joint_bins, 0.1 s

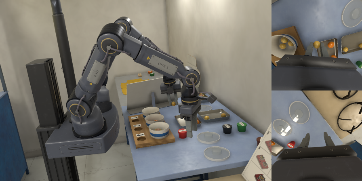R joints 12 32 2 89 -25 57 33, 502 -319 991, 0 1 -100, -50 -86 -1, 49. L joints -37 47 -37 101 2 37 86, 490 145 944, 10 7 -99, 97 -21 8, 24. Torso joints 576. Base. Camera 329 -1271 1472, -3 96 -29, 99 0 -11

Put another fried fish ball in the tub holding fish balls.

128 128 128 128 128 128 128 114 121 119 123 145 131 123 137 52 128 128 128 128
